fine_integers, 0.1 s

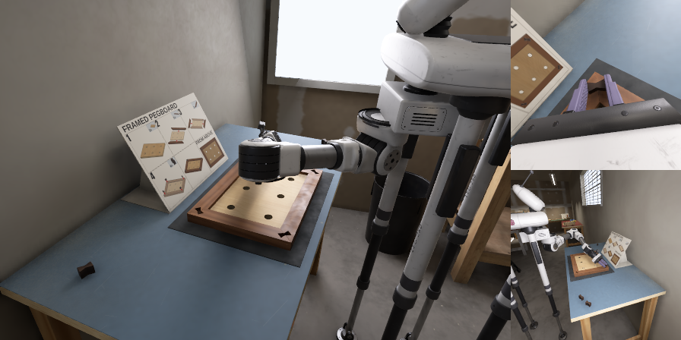R 630 -314 851, 42 -71 -57, -86 -51 0, 31. Base. Camera 486 834 1407, 9 -88 -48, -99 -12 3
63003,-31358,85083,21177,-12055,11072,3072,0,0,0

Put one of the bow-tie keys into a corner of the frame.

63003,-31358,84983,21174,-12055,11075,5172,-3,3,0
